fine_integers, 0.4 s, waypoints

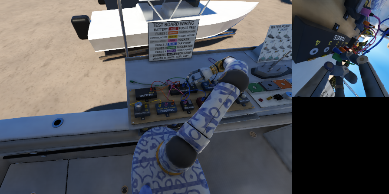R 490 -232 92, 1 83 -56, 0 56 83, 19, tips 0 28 101, 11 2 144, -13 3 145. Base. Head -8 55. Camera 12 141 650, 57 -8 -82, -14 -99 0
48987,-23169,9225,-31,27649,14772,1899,0,2810,10054,1128,207,14356,-1257,299,14459,0,0,0,-1407,9576

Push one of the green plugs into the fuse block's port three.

48932,-23091,7561,-84,27749,14840,1501,0,2802,10061,-975,71,13164,843,61,13330,3,5,0,-1409,9548
